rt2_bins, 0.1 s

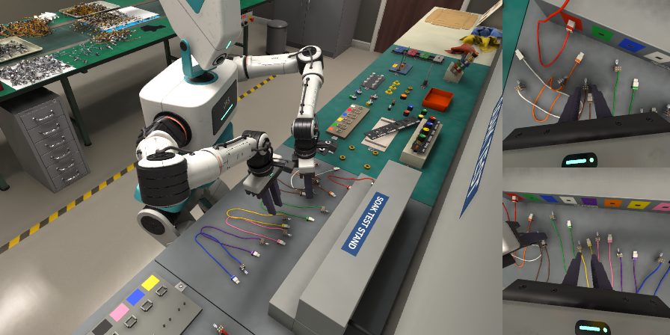R 359 -159 81, 23 15 -96, -30 -93 -21, 24. L 442 9 15, 18 4 -98, 21 -98 0, 28. Base. Camera 490 -840 820, -22 73 -65, 95 31 2

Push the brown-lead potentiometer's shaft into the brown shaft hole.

0 128 128 128 128 128 128 207 128 128 128 128 128 128 255 128 128 128
